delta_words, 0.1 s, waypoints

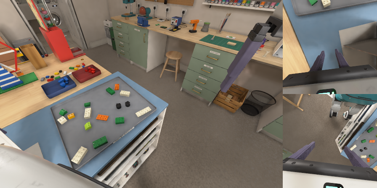R 269 178 183, 0 100 0, -94 0 34, 128. L -616 486 214, -1 100 0, 64 0 -76, 45. Base. Head 20 45. Camera 1367, 0 71 71, 100 0 0

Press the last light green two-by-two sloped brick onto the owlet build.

R right 0 tipaway 0 L right 62 down 4 away 48 cw 1 B500500500 E499500
